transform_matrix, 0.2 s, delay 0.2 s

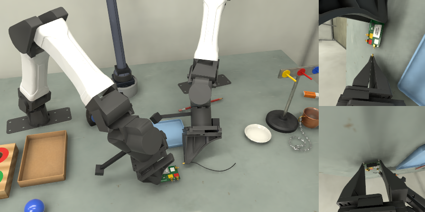R 403 -25 13, 7 61 -79, -99 12 0, 44. L 393 73 23, 68 -23 -70, -69 11 -71, 3. Camera 854 -180 648, -72 27 -64, 35 94 1
right matrix: -0.095 -0.993 0.072 0.403 -0.785 0.119 0.607 -0.025 -0.612 0.001 -0.791 0.013; gripper: 0.044
left matrix: -0.239 -0.693 0.680 0.393 -0.968 0.111 -0.226 0.073 0.081 -0.712 -0.697 0.023; gripper: 0.003

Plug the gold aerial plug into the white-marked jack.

right matrix: -0.095 -0.993 0.071 0.403 -0.785 0.118 0.608 -0.025 -0.612 0.002 -0.790 0.013; gripper: 0.034
left matrix: -0.234 -0.697 0.678 0.393 -0.968 0.104 -0.227 0.071 0.088 -0.710 -0.699 0.021; gripper: 0.000
